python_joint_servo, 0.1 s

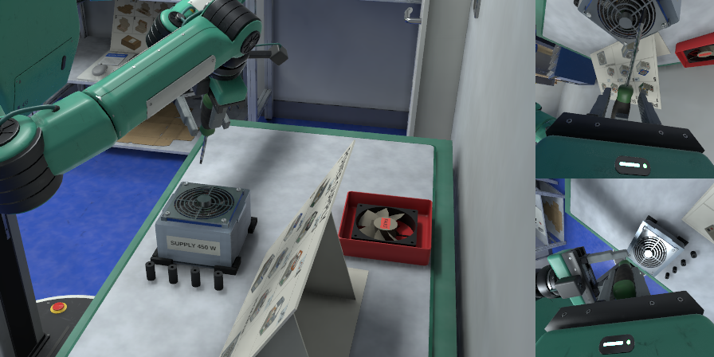R joints 84 41 -72 101 -65 94 23, 526 -126 285, -30 37 -88, 57 -67 -47, 29. L joints 89 23 -95 124 33 -55 71, 516 -113 256, 55 -65 -53, 76 65 0, 50. Torso joints 682. Base. Camera 860 -1146 795, -19 84 -52, 98 22 0
right.servo_j([1.472, 0.720, -1.259, 1.769, -1.138, 1.634, 0.409])
right.gripper.move(0.029)
left.servo_j([1.552, 0.405, -1.655, 2.157, 0.569, -0.959, 1.233])
left.gripper.move(0.050)
torso.move(0.682)
base.move(0.000, 0.000, 0.000)

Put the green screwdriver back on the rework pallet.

right.gripper.move(0.000)
left.servo_j([1.552, 0.405, -1.655, 2.157, 0.570, -0.960, 1.233])
